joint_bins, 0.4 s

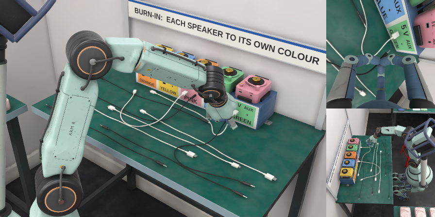R joints 35 2 104 44 41 -3, 519 -215 76, 57 4 -82, 45 -85 27, 0, tips 0 -9 133, 5 3 131, -8 6 133. Torso joints 11. Base. Camera -481 -704 828, 67 50 -54, 60 -80 1

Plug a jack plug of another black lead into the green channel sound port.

123 147 130 183 93 92 0 128 128 128 128 128 128 128 128 128 128 128 128 128
